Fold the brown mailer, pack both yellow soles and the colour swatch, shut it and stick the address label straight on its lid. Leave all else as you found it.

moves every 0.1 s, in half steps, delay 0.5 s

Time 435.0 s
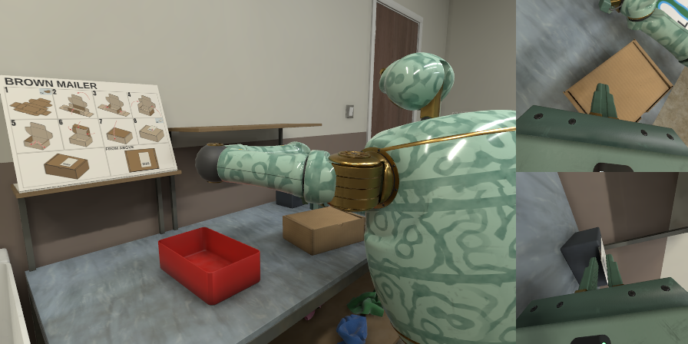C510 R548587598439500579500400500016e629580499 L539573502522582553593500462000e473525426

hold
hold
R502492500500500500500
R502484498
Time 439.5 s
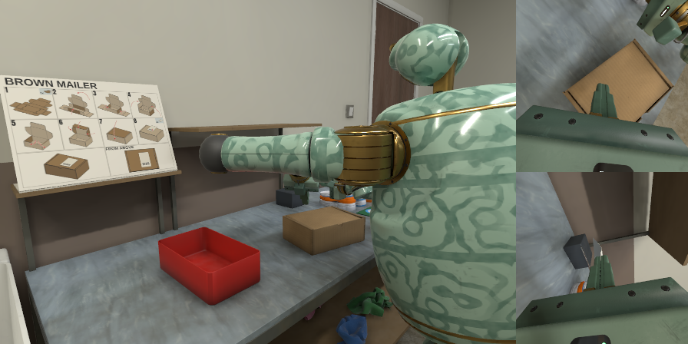C510 R562565559445503583499400502000e661571491 L539573502522582553593500462000e477518423

Re491466481 Le511480494
R500498498e489466481 Le511480494
Re490466483 Le511480494
Re490464483 L500498498e511480494
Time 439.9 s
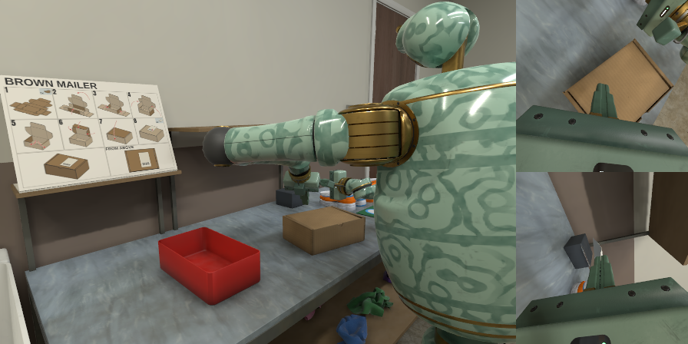C510 R562565559445503583498400502000e660564487 L539573502522582553593500462000e479514422

R502498498e488464483 Le513480494
Re488466485 Le512480496
Re489472489 L500498500502500502500e510484497
Re491478493 Le508490497
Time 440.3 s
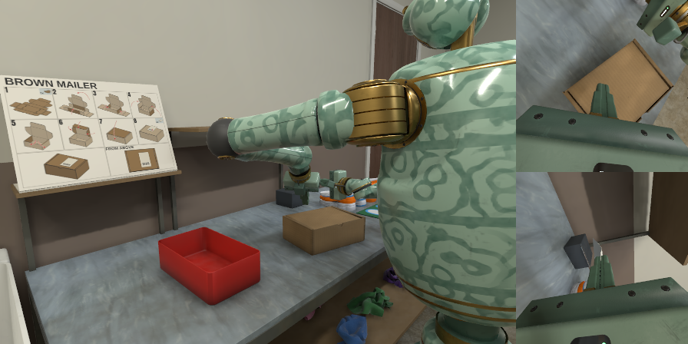C510 R562565558445503583499400502000e658556483 L540573502522582553593500462000e482510421

R500496500e493484495 L500496500e506490497
Re496488497 Le504492499
hold
hold
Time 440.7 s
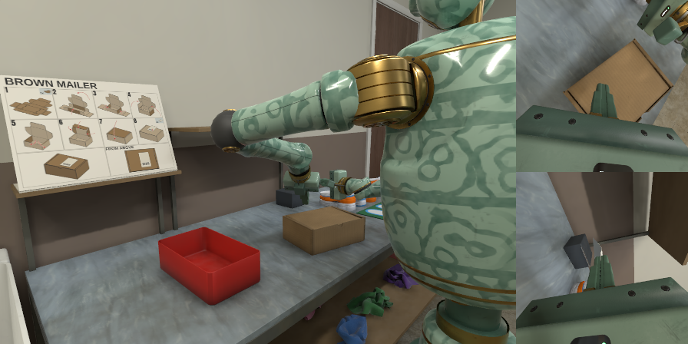C510 R562565558445503583499400502000e656549480 L540573502522582553593500462000e484506420

hold
hold
R503494473500502500500 L500496498498502500500
R505490443500504500500
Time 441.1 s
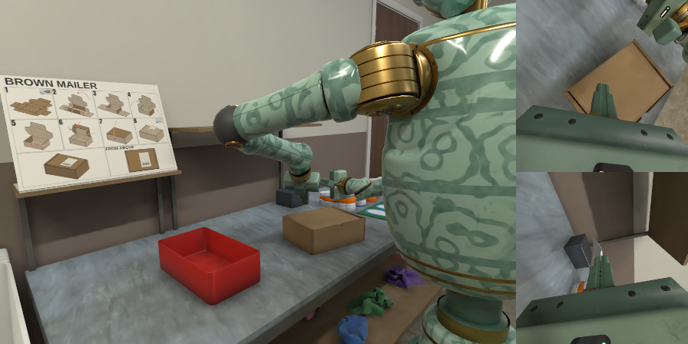C510 R562565558445503583498400502000e654546479 L540573502521582553593501462000e485504420

R506488406500508498500 L500496498496506503500
R504484380500510500500 L500496498494508503500
R500486367500510500500e512538426 L499498496492510503500
R497488369500510500500e500534423 L497498496492512503500
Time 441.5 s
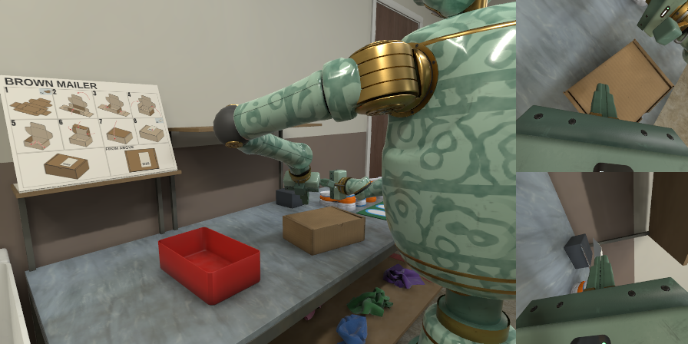C510 R562564556445503584498400502000e655547478 L539573502521582553592500462000e485504420

R490494380500510500500e488530425 L496496499493512505500
R484504391500508500500 L497496496493514505500
R478512394500508500500 L497496496493514505500
R474520395500508500500 L499496496493512505500
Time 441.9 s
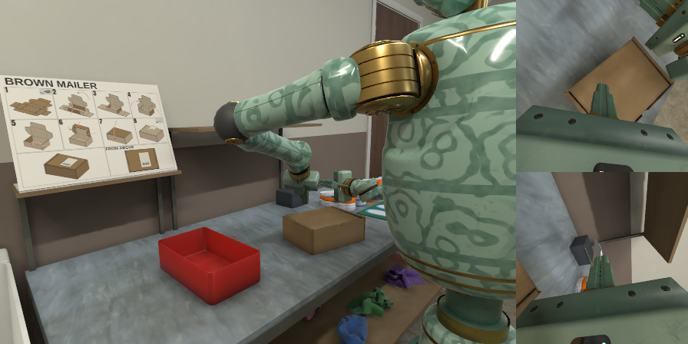C510 R563562536450504586498400503000e660555465 L539573502523584549591500458000e486501421

R475526402500508500500 L500496498492510503500
R479526414500506500500 L498496498494510503500
R483520434500504500500 L500498498496508503500
R488514457500504500500 L500498498496504503500
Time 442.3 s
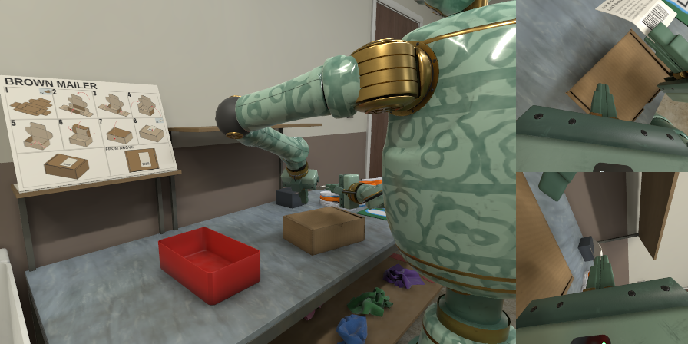C510 R561562512455505589497400504000e656561449 L539572501524588542586501449000e486498423

R493508479
hold
hold
hold
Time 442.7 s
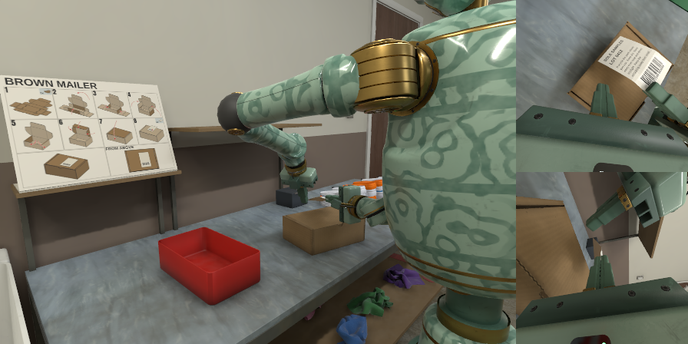C510 R556568492460505592497400505000e650563436 L538572501525590535581500442000e487497425

hold
R500508500496500497500 L513502506
R500520500489500495500 L528506514
R502530500485500494500 L539510519
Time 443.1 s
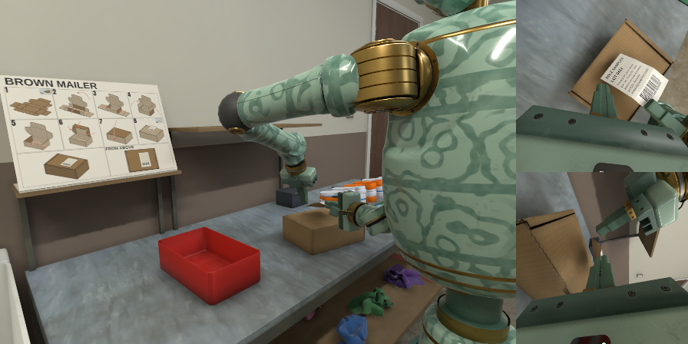C510 R554569488462505592497400505000e648563434 L538572500525591534581500441000e487497425

R502536500485500492500 L545514520
R500532500e499500504 L543520521
R500526500496500499500 L539526519
R500520500 L530532516
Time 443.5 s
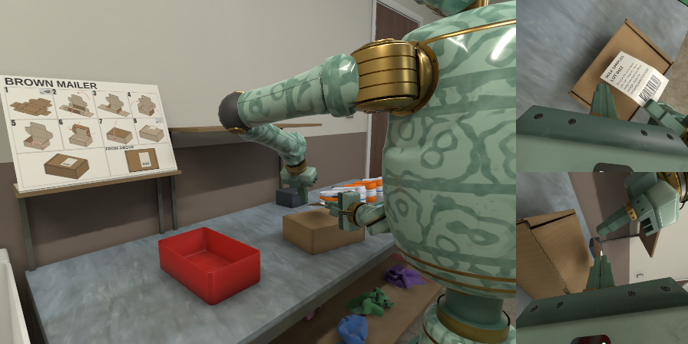C510 R554571488462509592496400508000e648563433 L541572502525591534581499441000e489497427

R500512498 L522532511
L513534504
L504530501
R500500500 L500520500
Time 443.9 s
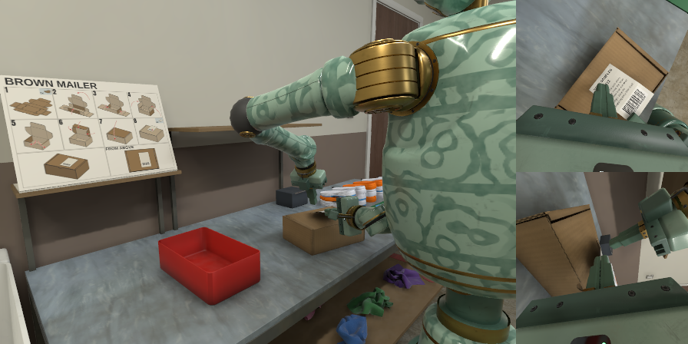C510 R554578488462517591492402515000e647563433 L550577506525591534581499441000e496501434

R500498500500500500514 L500510500
R500494500
R500492500
R500492500
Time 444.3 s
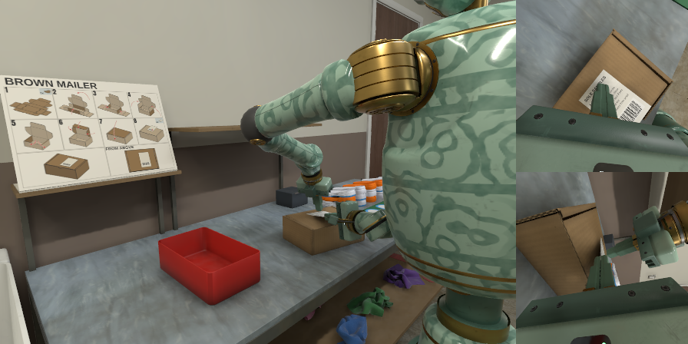C510 R554580488462518591492402516000e647563433 L553584508525591534581499441000e500506436

hold
R502498498
R503498494
R511494478
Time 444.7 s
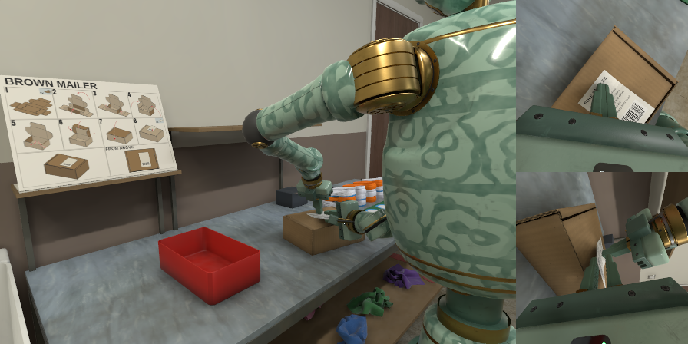C510 R554579488462518591492402516014e647563433 L553584508525591534581500441000e500506436

R521488463 L500506498
R524486456 L500492498
R525488458 L503480492
R521490477500496500500 L513478478e487478496
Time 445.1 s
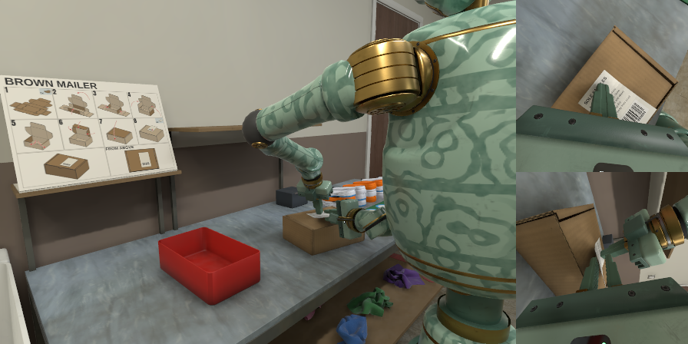C510 R555579488462518591492402516014e648563433 L553584508525591534581500441000e500506436

R522492499500488500500 L519492463
R535492518500480500500 L516514468
R548488526500474500500 L510528483
R561482532500466500500e614478584 L505522493
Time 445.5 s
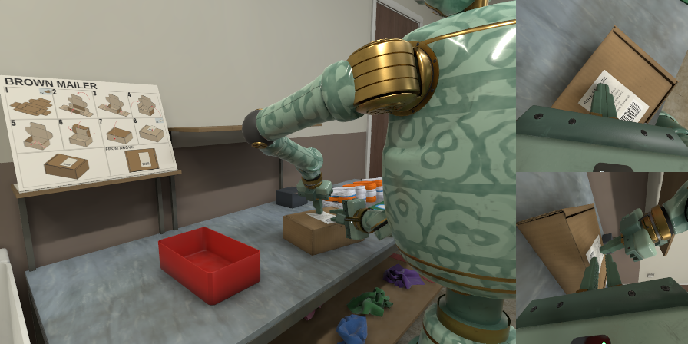C510 R559576479462518591492402516014e653563427 L553583508525591534581500441000e499505435

R569480535500462502500e626458600 L503506496
R576478538500458502500e631436602 L505492491
R578478538500456500500e630414598 L510478483
R577478536502458500500e616398585 L516478472
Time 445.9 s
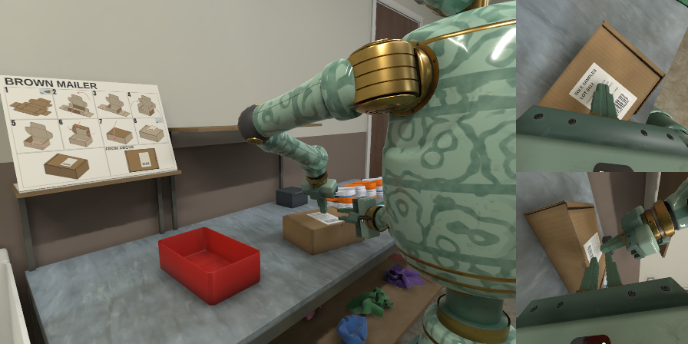C510 R567574481450518585489402515014e667563434 L556585502525591534581500441000e498505434

R575478534502460500500 L523494459
R567480531500464500500 L517516463
R556484525500468500500 L509532479
R541490519500478500500 L503524492
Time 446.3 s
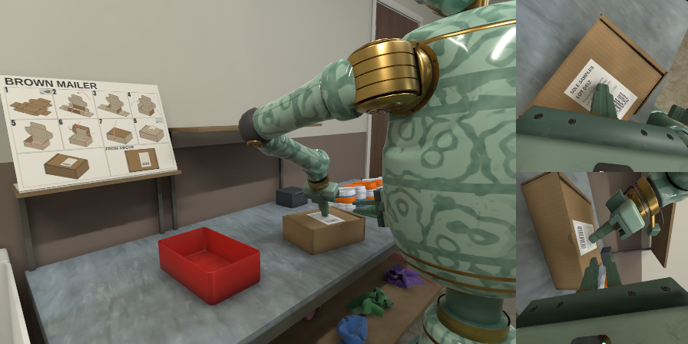C510 R582570489427518566486402511014e694550455 L557583500525591534581500441000e497504434

R526496511500486500500 L502510498
R513498506500492500500
hold
hold
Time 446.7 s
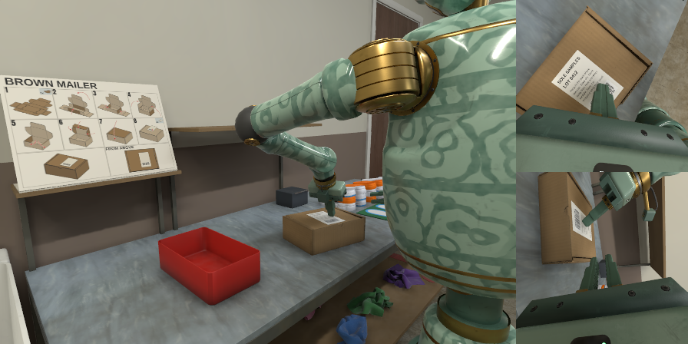C510 R595566495413517546484402507014e712529465 L561584493525591534581500441000e496506432

hold
R500500500500500500540 L497486496
R500500500500500500540 L491462493
R500498498500500500540 L479444495
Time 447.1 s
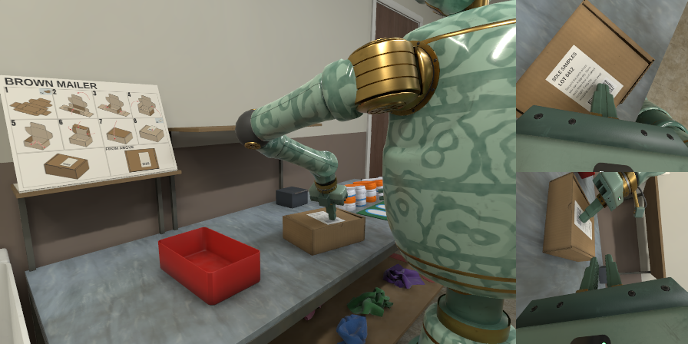C510 R600565497409518537483402505014e715525466 L561585493525590535581501441000e496506432

R500498498500500500513 L464446487500500500516
L438454474
L410462461500502500532
L386466449
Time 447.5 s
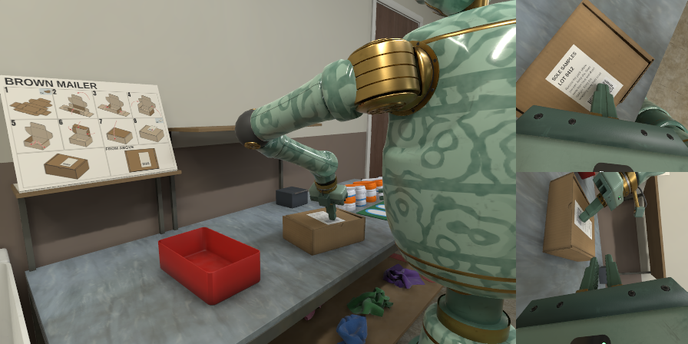C510 R600565497409518537483402505047e715525466 L560581493525591534581500441000e495504431

L375468442498502500518e437462393
L373472442e449466392
L384478449500502500507
L410484460
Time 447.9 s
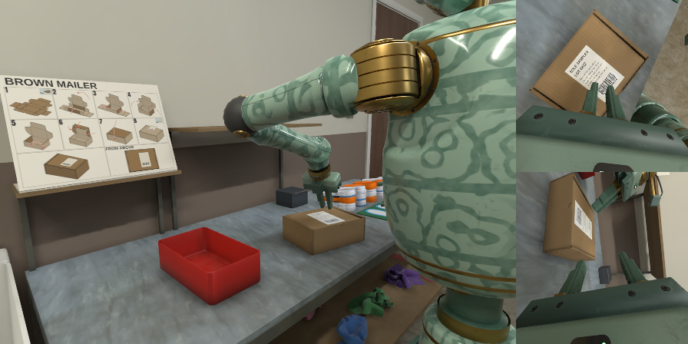C510 R600565497409518537483402505060e715525466 L547571487525591535581500441034e485496421

L440490472
L470496486
hold
L498500500
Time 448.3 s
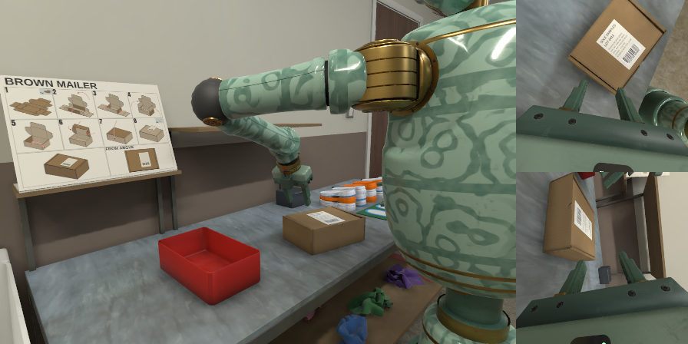C510 R600565497409518537483402505060e715525466 L524566477525591534580500440060e474490398

hold
hold
hold
hold
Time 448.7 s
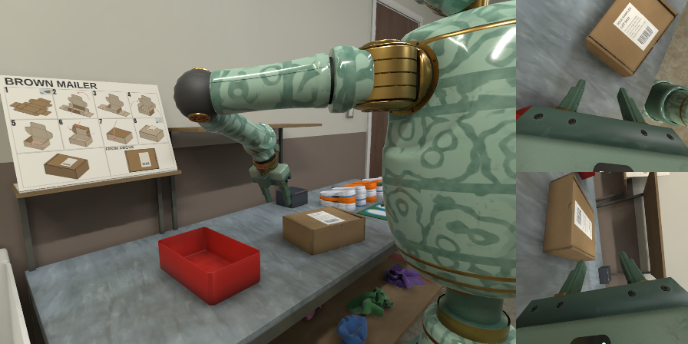C510 R600565497409518537483402505060e715525466 L514564472526590534580500440059e472489391

hold
hold
hold
hold
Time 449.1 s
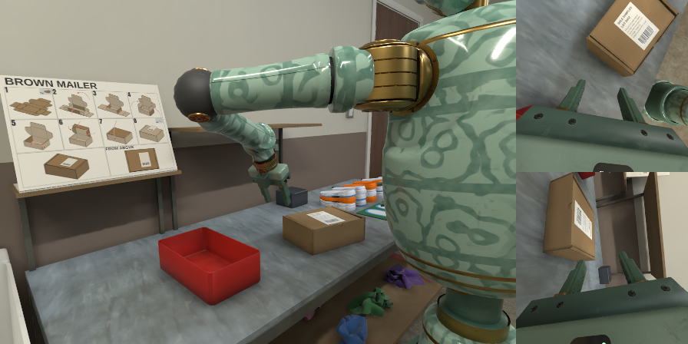C510 R600565497409518537483402505060e715525466 L513564472526591534580500440059e472489391

hold
hold
hold
hold
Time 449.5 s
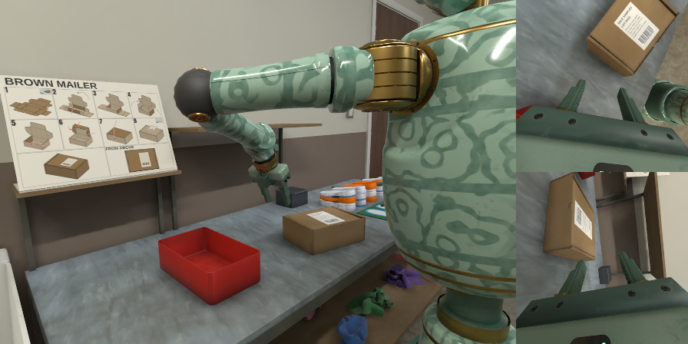C510 R600565497409518537483402505060e715525466 L513564472526591534580500440059e472489391

done
